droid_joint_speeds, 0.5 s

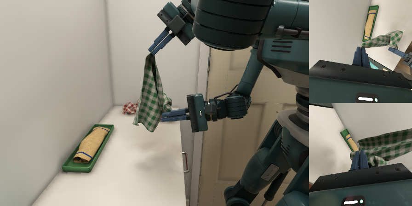R joints 15 1 -69 104 -59 -79 -11, 432 56 957, 98 -2 -20, 20 -18 96, 3. L joints 91 28 -73 122 54 -99 -6, 471 49 1162, 70 -8 -71, -71 1 -70, 2. Torso joints 448. Base. Camera 397 663 1208, 11 -94 -32, -99 -12 0

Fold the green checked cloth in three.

[-0.01, 0.02, -0.02, 0.12, 0.05, -0.07, 0.51, 1.00, -0.01, 0.06, 0.01, 0.02, 0.00, 0.02, -0.03, 1.00, -0.001, 0.000, 0.000, 0.000]
